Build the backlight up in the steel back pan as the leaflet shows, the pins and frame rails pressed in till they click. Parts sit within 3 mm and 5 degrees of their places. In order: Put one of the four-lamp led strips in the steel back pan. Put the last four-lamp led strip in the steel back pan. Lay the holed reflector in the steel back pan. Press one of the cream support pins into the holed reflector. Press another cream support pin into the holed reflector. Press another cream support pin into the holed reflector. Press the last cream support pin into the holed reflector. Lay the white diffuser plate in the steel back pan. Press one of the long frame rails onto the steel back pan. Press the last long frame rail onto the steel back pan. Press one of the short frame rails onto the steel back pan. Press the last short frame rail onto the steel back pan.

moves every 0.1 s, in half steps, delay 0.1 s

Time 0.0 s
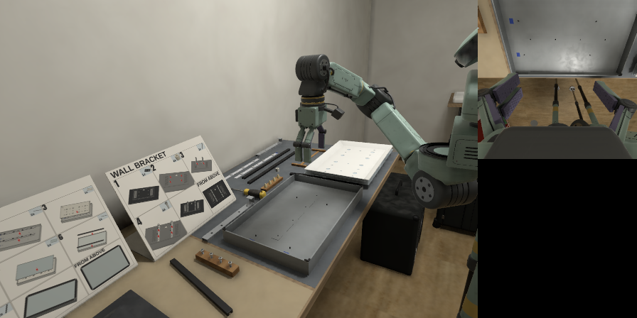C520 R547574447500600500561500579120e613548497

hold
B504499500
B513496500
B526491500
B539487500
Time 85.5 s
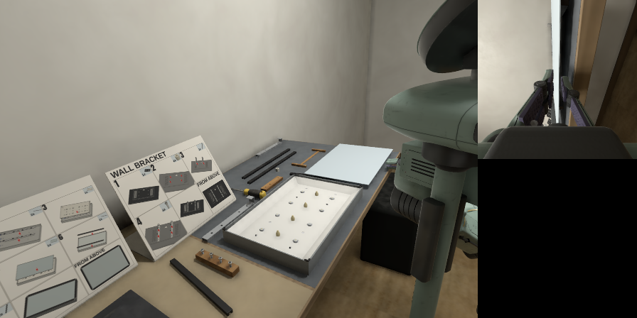C520 R660631546421510561508599493014e671652431

R487500510
R480502515
R476504518
R473504520
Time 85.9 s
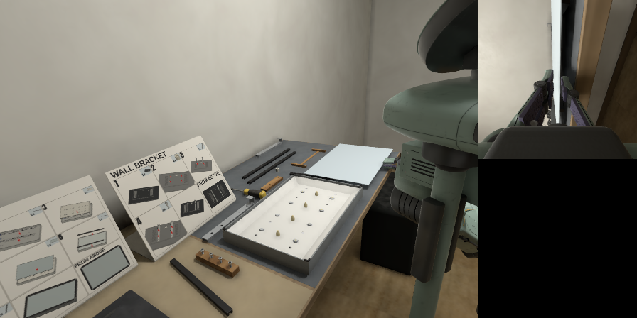C520 R657631549421510561508599493014e671652432

R476502518
R480500515
R482498513
R487490510
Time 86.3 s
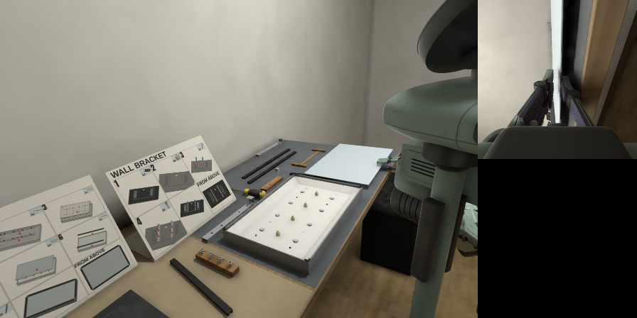C520 R652631552421510561508599493014e669652435

R495482505
R500480500
R502486500
hold
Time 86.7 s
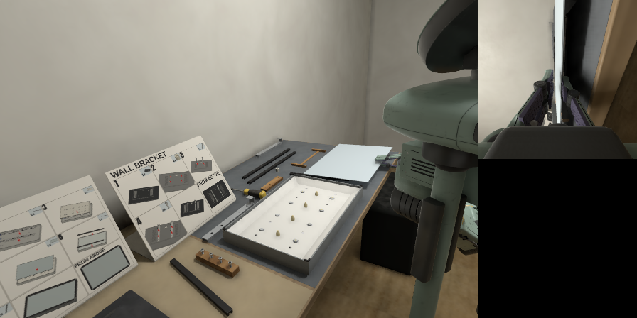C520 R651628553421511561508599493014e669651436

R500498500
R500500498500500500486
hold
hold
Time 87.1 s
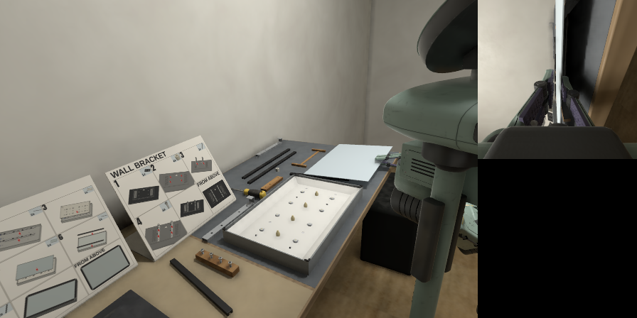C520 R651628553421510561508599493011e670651436

R500498500
hold
hold
R500500500
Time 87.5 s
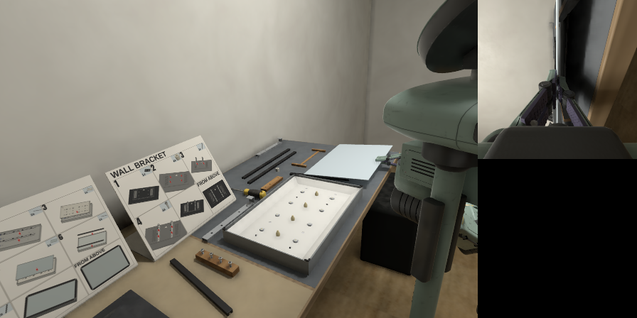C520 R651627553421510561508599493002e670651436

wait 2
R500490500
R500476500
R500458500
R500442500
R500434500e519470507
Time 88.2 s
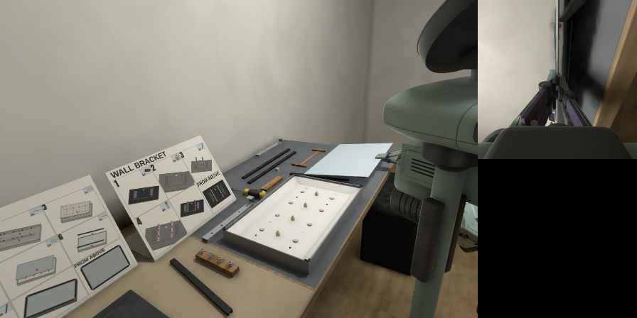C520 R651623553421512561509599493002e671649437

R500434500e519470505
R502450500
R500468500
R500484500
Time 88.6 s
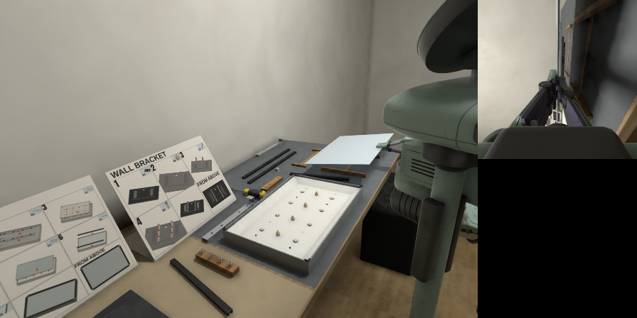C520 R651610553422512561509599492002e675642438

R500494498505500503500
hold
R500498500
hold
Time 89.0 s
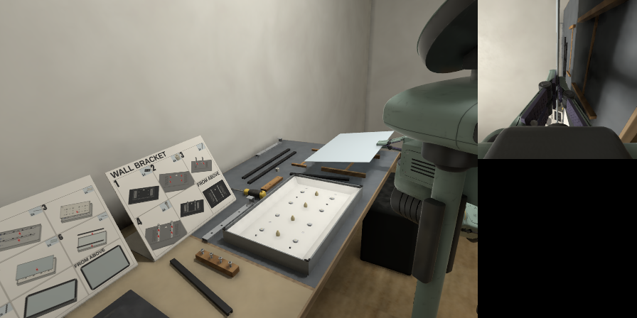C520 R651608553422511561509599494002e675642438

hold
B498499501
B491497504
B481495508
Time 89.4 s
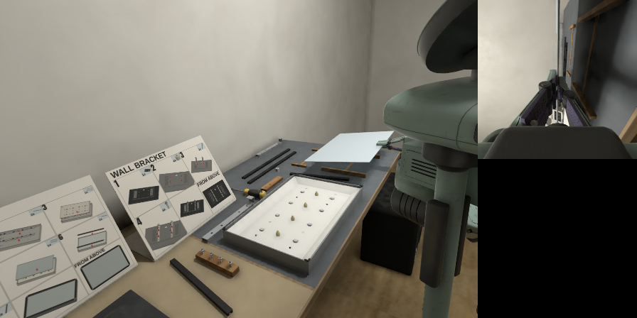C520 R651609553421511561509599494002e676642438

B470492512
B461489517
B452486521
B446485523
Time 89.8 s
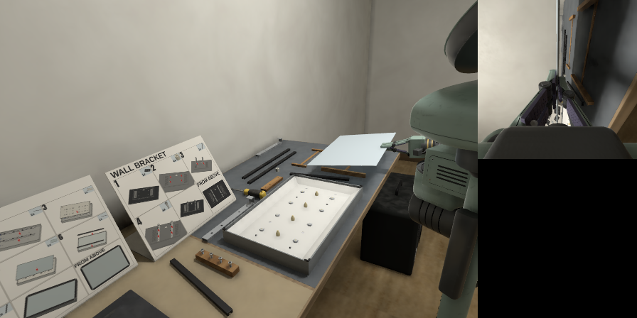C520 R652609545419511558509599494002e680642430

B441483525
B439482526
B436481528
B434481528
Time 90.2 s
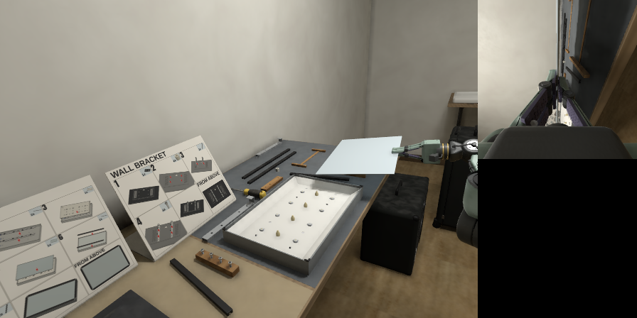C520 R654609523415511551509599495002e690642414

B435481528
B438482527
B443483525
B448485523
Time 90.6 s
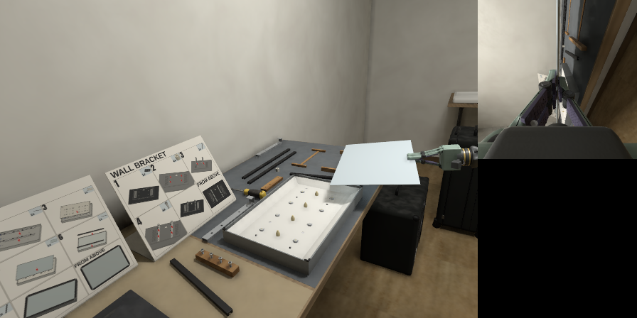C520 R658608502411511544510599495002e703642397

B456487519
B464490515
B472492512
B483496508
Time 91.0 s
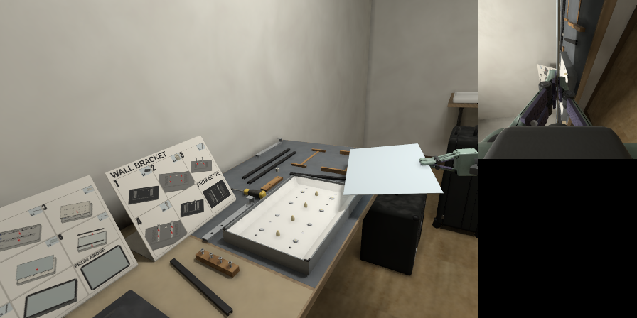C520 R661608489409511539510599496002e713642385

B492498504
hold
hold
hold
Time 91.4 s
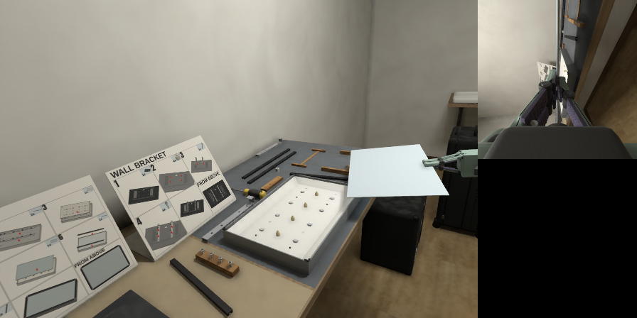C520 R662608487408511538510599496002e715642382

hold
hold
R489496496
R474492488500502502500
R452488477501504504500
